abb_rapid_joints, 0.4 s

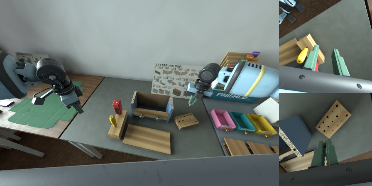R joints 108 58 -104 100 91 -80 68, 470 -340 986, 0 0 -100, -44 -90 0, 6. L joints 127 56 -116 116 -81 79 2, 412 277 1048, 0 0 -100, 82 58 0, 30. Torso joints 496. Base. Head -3 45. Camera 124 -4 1424, 71 -4 -70, -5 -100 0
T_ROB_R: MoveAbsJ [107.6,57.9,-104.0,100.0,90.8,-79.9,67.5], vmax, fine, tool0;
T_ROB_R: g_MoveTo 6.2;
T_ROB_L: MoveAbsJ [126.6,55.6,-116.2,116.0,-80.6,79.1,1.7], vmax, fine, tool0;
T_ROB_L: g_MoveTo 30.5;
Set_torso [496.1];
Set_base [0.0,0.0,0.0];
Set_head [-3.0,44.6];

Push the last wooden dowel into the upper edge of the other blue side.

T_ROB_R: MoveAbsJ [106.8,45.4,-103.6,96.3,91.6,-78.8,76.2], vmax, fine, tool0;
T_ROB_R: g_MoveTo 0.0;
T_ROB_L: MoveAbsJ [126.7,55.7,-116.1,116.1,-80.6,79.1,1.8], vmax, fine, tool0;
